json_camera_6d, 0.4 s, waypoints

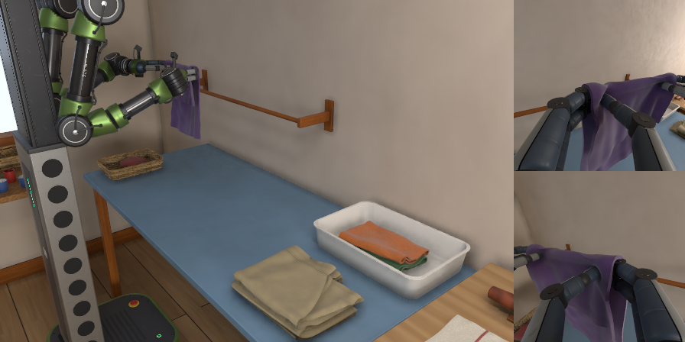R -249 -369 1699, 38 -32 87, 93 12 -36, 0, tips 0 -6 142, 12 7 144, -12 7 144. L -360 -423 1839, 100 -2 9, 9 38 -92, 0, tips 0 9 146, 12 -7 148, -12 -7 148. Base. Camera 811, -3 -93 -38
{"right": {"position": [-0.249, -0.369, 1.699], "rotation": [-0.011, -0.940, -0.341, 0.926, 0.118, -0.357], "gripper": 0.000, "thumb": [0.000, -0.006, 0.142], "index": [0.012, 0.007, 0.144], "middle": [-0.012, 0.007, 0.144]}, "left": {"position": [-0.360, -0.423, 1.839], "rotation": [0.010, -0.926, -0.376, 0.089, 0.376, -0.922], "gripper": 0.000, "thumb": [0.000, 0.009, 0.146], "index": [0.012, -0.007, 0.148], "middle": [-0.012, -0.007, 0.148]}, "base": [0.000, 0.000, 0.000]}

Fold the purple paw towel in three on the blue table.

{"right": {"position": [-0.241, -0.281, 1.723], "rotation": [0.025, -0.979, -0.204, 0.955, 0.084, -0.284], "gripper": 0.000, "thumb": [0.000, 0.013, 0.130], "index": [0.012, -0.007, 0.137], "middle": [-0.012, -0.009, 0.136]}, "left": {"position": [-0.355, -0.335, 1.867], "rotation": [0.155, -0.915, -0.371, 0.004, 0.376, -0.926], "gripper": 0.000, "thumb": [0.000, -0.024, 0.126], "index": [0.012, 0.018, 0.133], "middle": [-0.012, 0.018, 0.133]}, "base": [0.000, 0.000, 0.000]}
